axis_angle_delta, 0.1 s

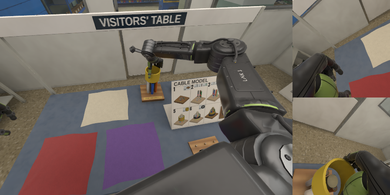R 621 -288 1008, -1 -1 -100, 70 -71 0, 96, tips 15 -11 123, 20 105 124, 4 101 126, -12 96 122, -28 97 106. L 401 321 1121, -1 0 -100, -100 -1 1, 25, tips 15 -19 124, 15 -74 126, 7 -43 74, -10 -41 66, -21 -39 60. Base. Head -22 50. Camera 95 -28 1438, 59 -24 -77, -37 -93 0

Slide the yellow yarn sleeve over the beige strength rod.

right position: 0.0 0.0 -0.6; rotation: 0.27 -0.75 -0.61 0.1; gripper: 8.4; thumb: 0.0 1.9 0.4; index: 0.0 -1.2 0.3; middle: 0.0 -0.5 0.0; ring: 0.0 0.0 0.0; little: 0.0 0.0 0.0
left position: 0.0 0.0 0.0; thumb: 0.0 0.0 0.0; index: 0.0 0.0 0.0; middle: 0.0 0.0 0.0; ring: 0.0 0.0 0.0; little: 0.0 0.0 0.0
base: 0.0 0.0 0.0
